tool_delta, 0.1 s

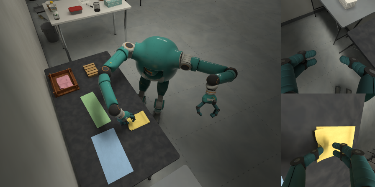R -31 1093 619, 38 90 20, 78 -43 46, 23, tips 0 -21 145, 12 19 146, -12 19 146. L 464 948 590, -3 82 -58, -100 0 6, 56, tips 0 37 134, 12 -36 136, -12 -36 136. Base. Camera 1136, 3 78 62, 100 -4 0

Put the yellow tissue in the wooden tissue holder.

R500493495505500500501t500500500i500500500m500499500 Lt500501500i500500499m500500500 B500500500
